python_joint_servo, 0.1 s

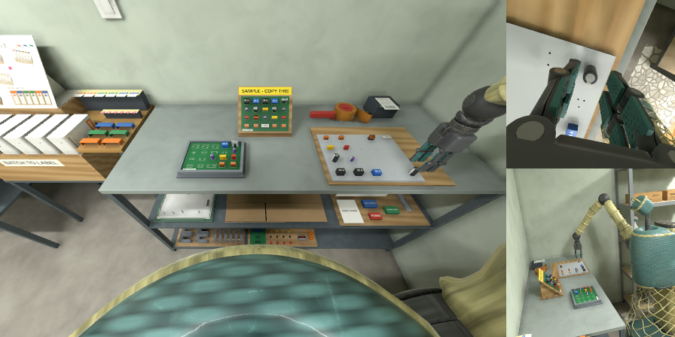R joints 163 30 -35 112 -22 -38 69, 511 -654 84, 0 -1 -100, -100 8 0, 38. Torso joints 510. Base. Camera 127 -6 554, 65 -5 -76, -7 -100 0
arm.servo_j([2.847, 0.516, -0.608, 1.957, -0.381, -0.669, 1.205])
arm.gripper.move(0.038)
torso.move(0.510)
base.move(0.000, 0.000, 0.000)

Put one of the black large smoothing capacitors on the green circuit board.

arm.servo_j([2.825, 0.527, -0.608, 1.962, -0.381, -0.640, 1.205])
arm.gripper.move(0.032)
